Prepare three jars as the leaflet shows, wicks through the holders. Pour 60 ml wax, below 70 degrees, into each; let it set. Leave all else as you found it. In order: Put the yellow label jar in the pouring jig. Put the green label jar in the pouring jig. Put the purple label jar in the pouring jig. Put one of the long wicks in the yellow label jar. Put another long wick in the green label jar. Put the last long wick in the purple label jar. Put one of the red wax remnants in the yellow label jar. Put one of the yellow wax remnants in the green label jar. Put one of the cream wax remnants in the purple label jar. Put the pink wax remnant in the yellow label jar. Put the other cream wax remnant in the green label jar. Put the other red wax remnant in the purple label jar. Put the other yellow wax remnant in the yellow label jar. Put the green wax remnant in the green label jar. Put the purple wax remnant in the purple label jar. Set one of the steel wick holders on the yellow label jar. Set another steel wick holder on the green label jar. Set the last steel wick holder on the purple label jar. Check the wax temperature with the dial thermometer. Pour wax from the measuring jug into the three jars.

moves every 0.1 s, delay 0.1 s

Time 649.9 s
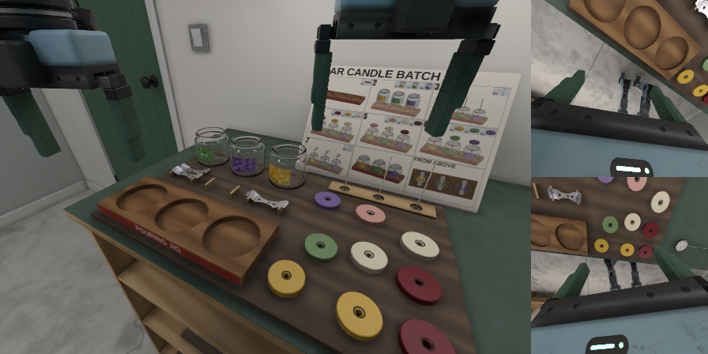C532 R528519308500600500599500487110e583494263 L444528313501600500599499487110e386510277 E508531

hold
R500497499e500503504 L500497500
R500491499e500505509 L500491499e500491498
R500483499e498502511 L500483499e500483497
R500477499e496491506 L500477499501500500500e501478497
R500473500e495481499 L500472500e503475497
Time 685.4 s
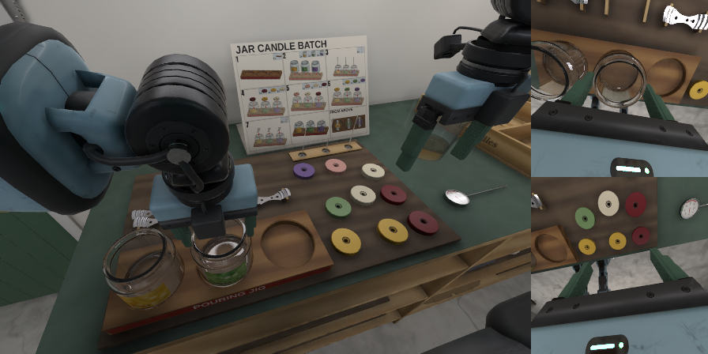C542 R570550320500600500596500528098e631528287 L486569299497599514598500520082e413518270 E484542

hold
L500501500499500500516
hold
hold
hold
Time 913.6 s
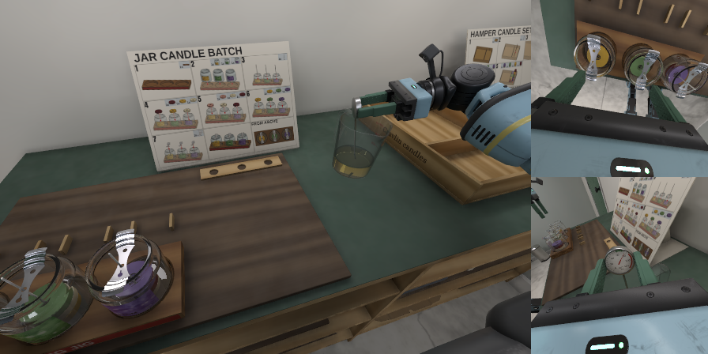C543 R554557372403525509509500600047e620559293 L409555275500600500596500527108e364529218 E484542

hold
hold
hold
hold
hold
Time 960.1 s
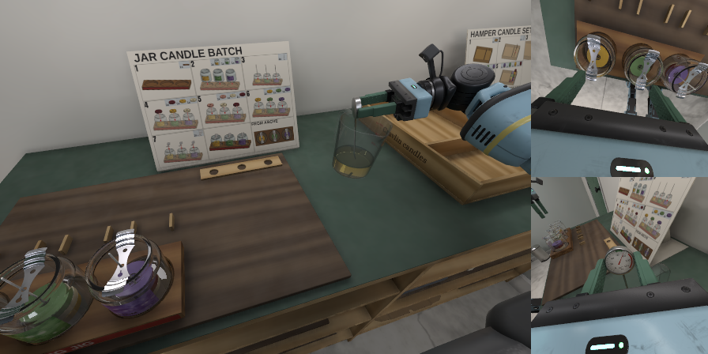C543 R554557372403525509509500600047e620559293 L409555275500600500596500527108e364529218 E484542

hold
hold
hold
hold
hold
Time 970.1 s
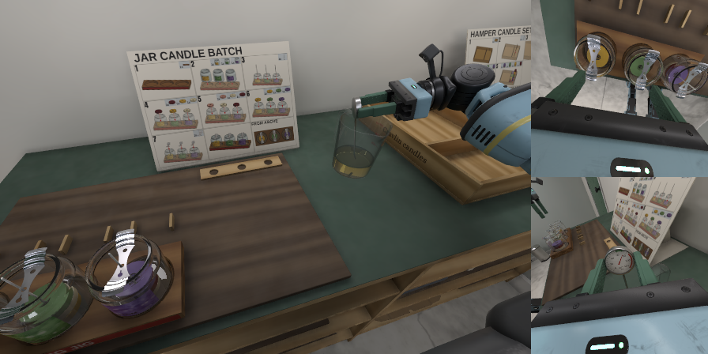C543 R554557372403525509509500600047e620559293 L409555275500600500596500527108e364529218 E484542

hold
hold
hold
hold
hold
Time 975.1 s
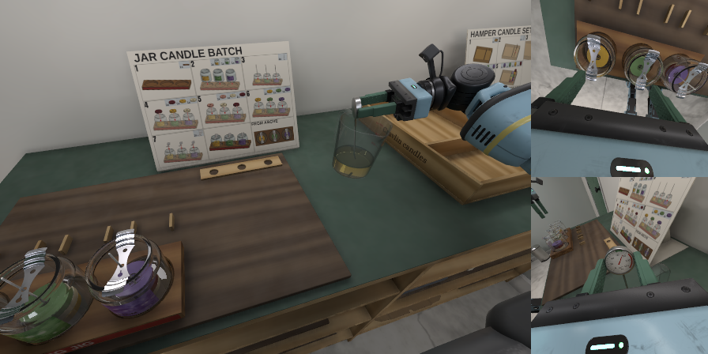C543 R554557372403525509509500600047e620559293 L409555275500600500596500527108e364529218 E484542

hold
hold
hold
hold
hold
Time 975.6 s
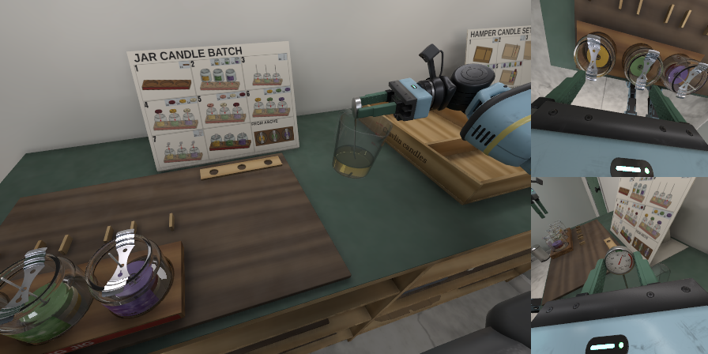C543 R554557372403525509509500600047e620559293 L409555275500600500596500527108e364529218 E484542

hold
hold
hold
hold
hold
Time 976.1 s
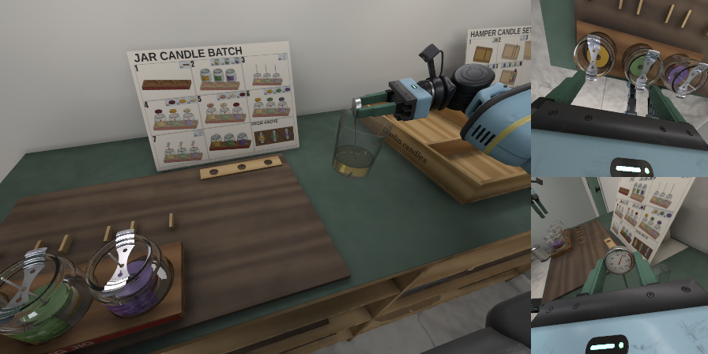C543 R554557372403525509509500600047e620559293 L409555275500600500596500527108e364529218 E484542

hold
hold
hold
hold
hold
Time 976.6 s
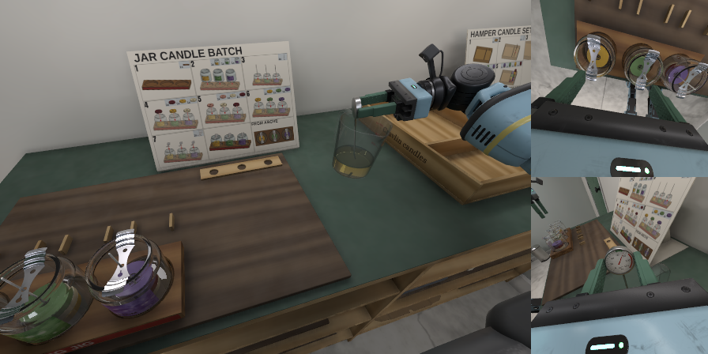C543 R554557372403525509509500600047e620559293 L409555275500600500596500527108e364529218 E484542

hold
hold
hold
hold
hold
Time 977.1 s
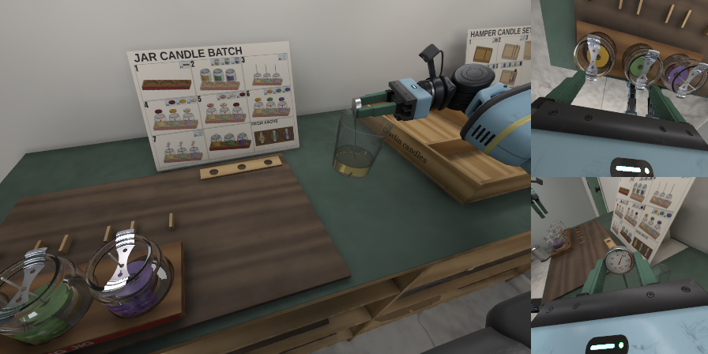C543 R554557372403525509509500600047e620559293 L409555275500600500596500527108e364529218 E484542

hold
hold
hold
hold
hold
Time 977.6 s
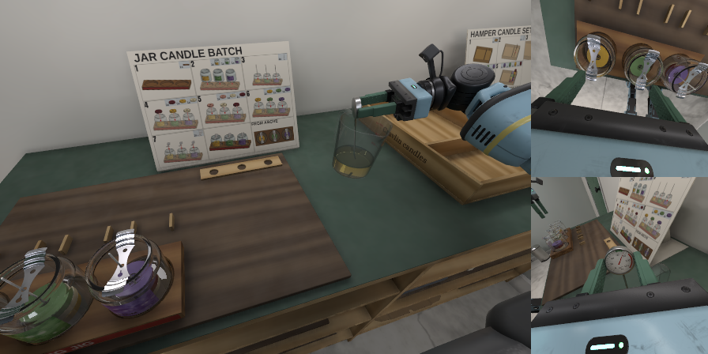C543 R554557372403525509509500600047e620559293 L409555275500600500596500527108e364529218 E484542

hold
hold
hold
hold
hold
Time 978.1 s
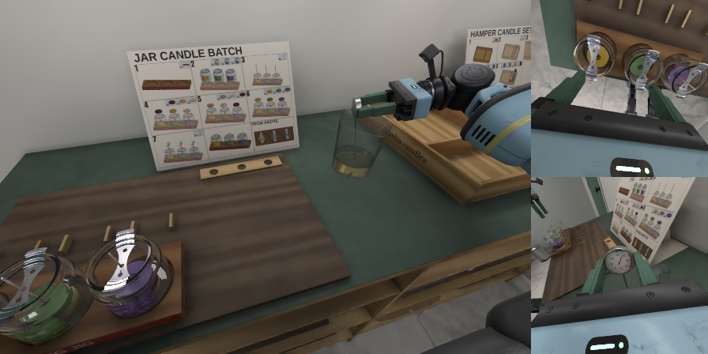C543 R554557372403525509509500600047e620559293 L409555275500600500596500527108e364529218 E484542

hold
hold
hold
hold
hold
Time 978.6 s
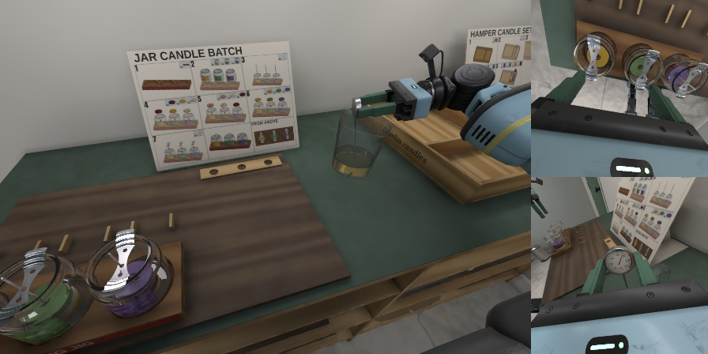C543 R554557372403525509509500600047e620559293 L409555275500600500596500527108e364529218 E484542

hold
hold
hold
hold
hold
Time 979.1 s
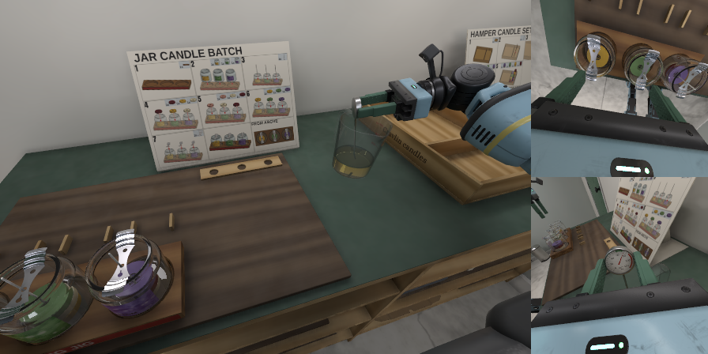C543 R554557372403525509509500600047e620559293 L409555275500600500596500527108e364529218 E484542

hold
hold
hold
hold
hold
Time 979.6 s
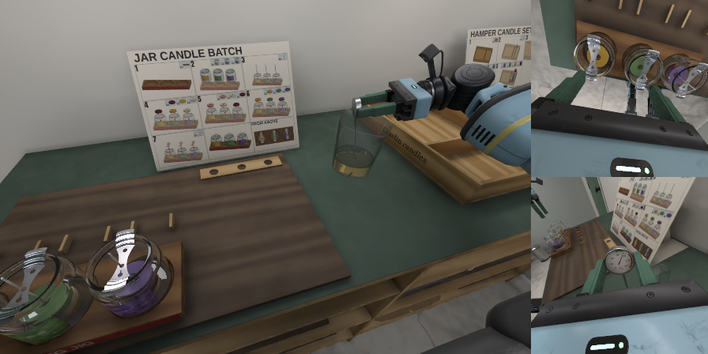C543 R554557372403525509509500600047e620559293 L409555275500600500596500527108e364529218 E484542

hold
hold
hold
hold
hold
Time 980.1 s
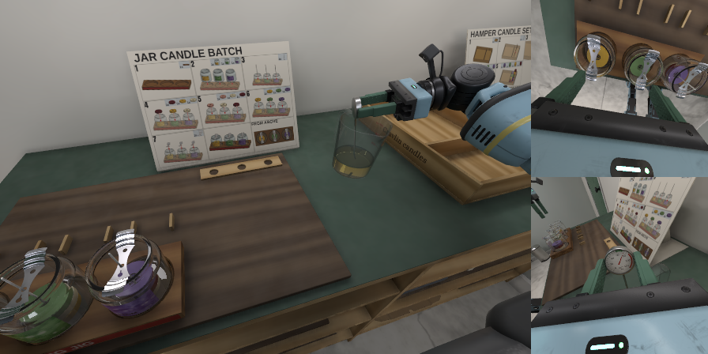C543 R554557372403525509509500600047e620559293 L409555275500600500596500527108e364529218 E484542

hold
hold
hold
hold
hold
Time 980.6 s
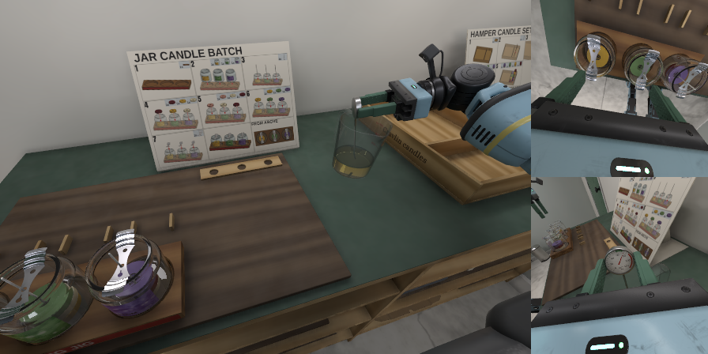C543 R554557372403525509509500600047e620559293 L409555275500600500596500527108e364529218 E484542

hold
hold
hold
hold
hold
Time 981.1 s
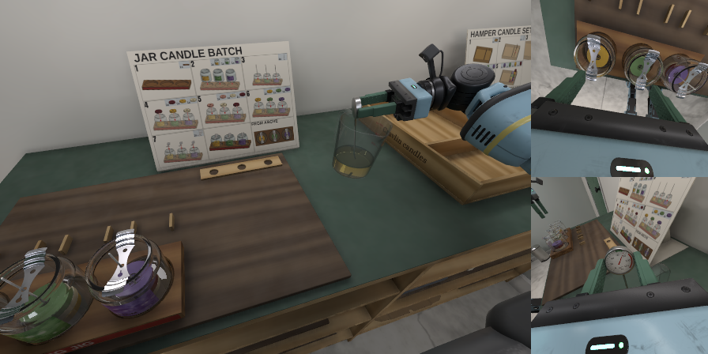C543 R554557372403525509509500600047e620559293 L409555275500600500596500527108e364529218 E484542

hold
hold
hold
hold
hold
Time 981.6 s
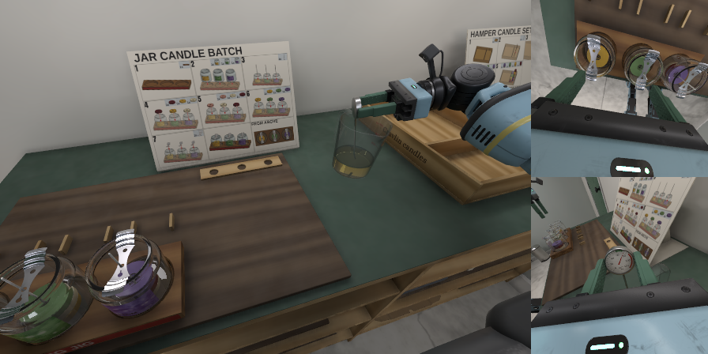C543 R554557372403525509509500600047e620559293 L409555275500600500596500527108e364529218 E484542

hold
hold
hold
hold
hold
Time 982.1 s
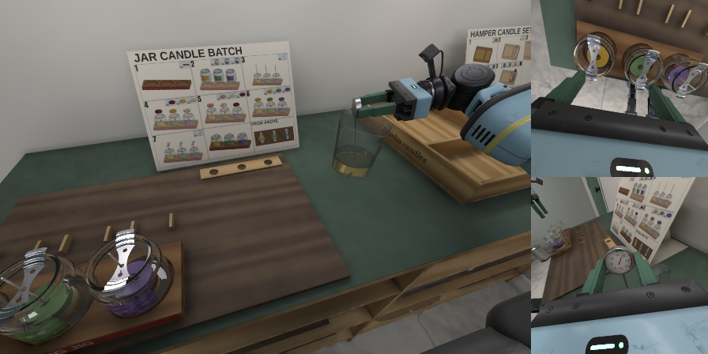C543 R554557372403525509509500600047e620559293 L409555275500600500596500527108e364529218 E484542

hold
hold
hold
hold
hold
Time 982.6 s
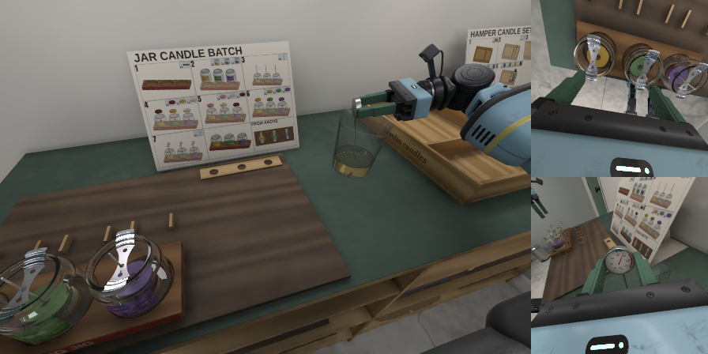C543 R554557372403525509509500600047e620559293 L409555275500600500596500527108e364529218 E484542

hold
hold
hold
hold
hold
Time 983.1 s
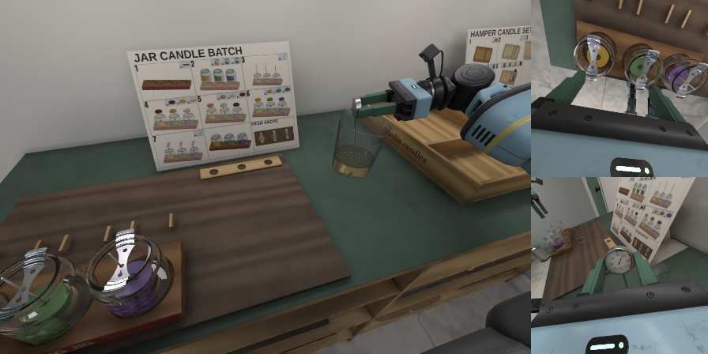C543 R554557372403525509509500600047e620559293 L409555275500600500596500527108e364529218 E484542

hold
hold
hold
hold
hold
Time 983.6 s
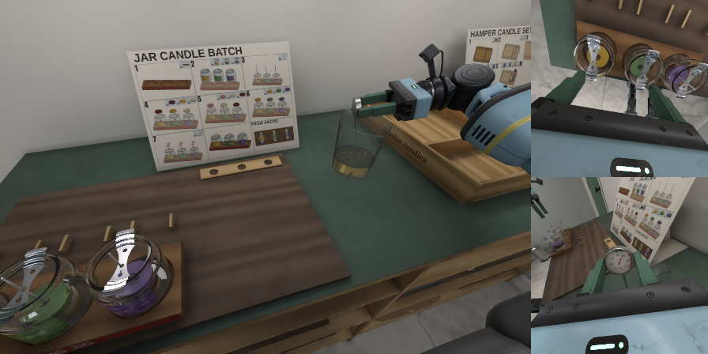C543 R554557372403525509509500600047e620559293 L409555275500600500596500527108e364529218 E484542

hold
hold
hold
hold
hold
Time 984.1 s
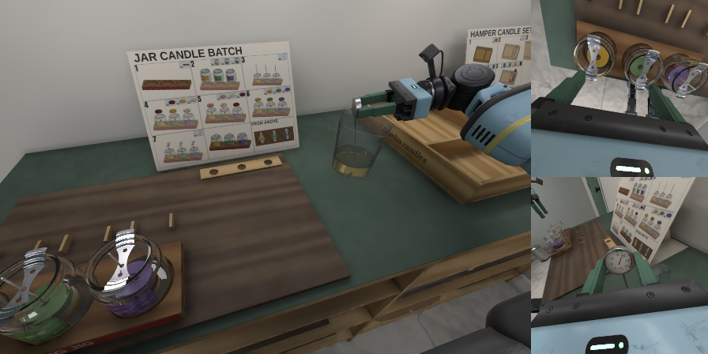C543 R554557372403525509509500600047e620559293 L409555275500600500596500527108e364529218 E484542

hold
hold
hold
hold
hold
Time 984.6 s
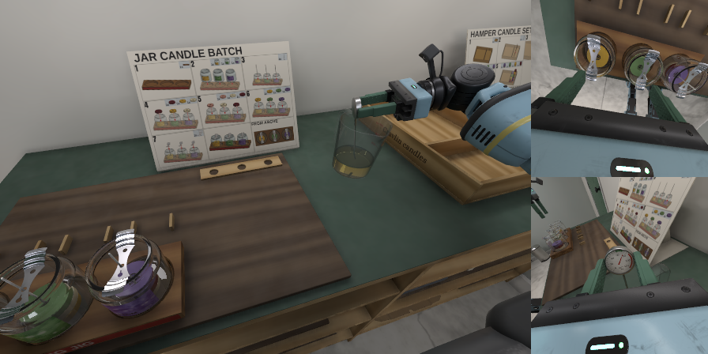C543 R554557372403525509509500600047e620559293 L409555275500600500596500527108e364529218 E484542

hold
hold
hold
hold
hold
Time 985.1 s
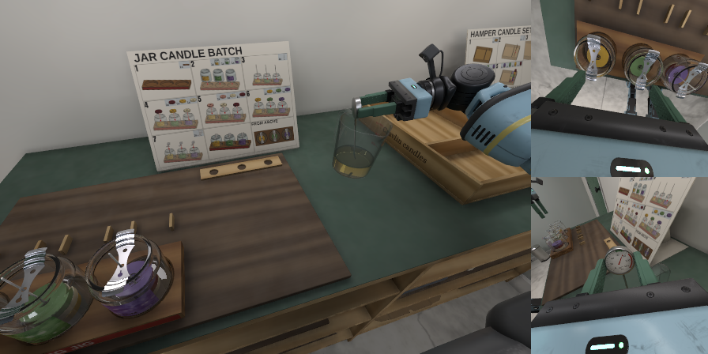C543 R554557372403525509509500600047e620559293 L409555275500600500596500527108e364529218 E484542

hold
hold
hold
hold
hold
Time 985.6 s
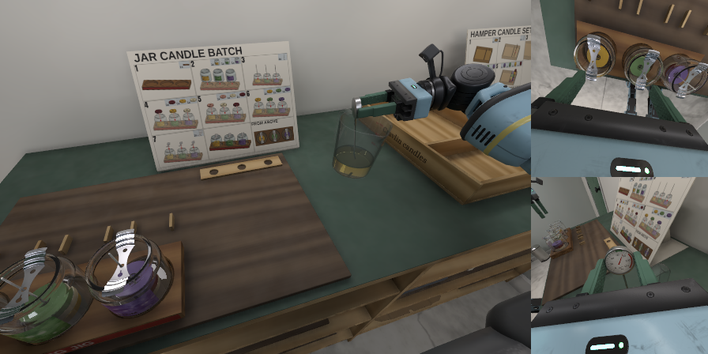C543 R554557372403525509509500600047e620559293 L409555275500600500596500527108e364529218 E484542

hold
hold
hold
hold
hold
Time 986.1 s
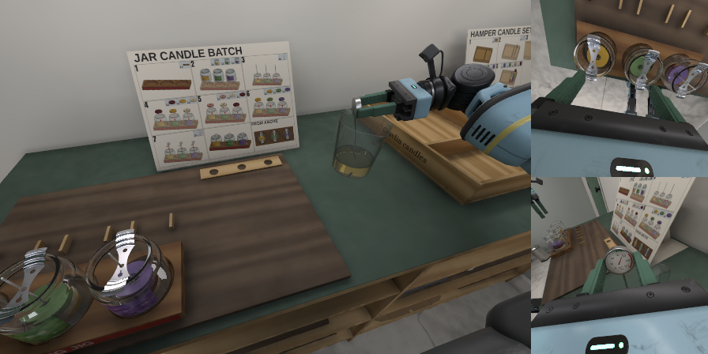C543 R554557372403525509509500600047e620559293 L409555275500600500596500527108e364529218 E484542

hold
hold
hold
hold
hold
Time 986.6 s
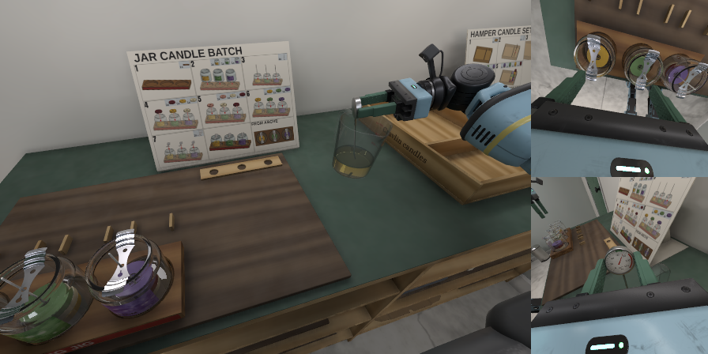C543 R554557372403525509509500600047e620559293 L409555275500600500596500527108e364529218 E484542

hold
hold
hold
hold
hold
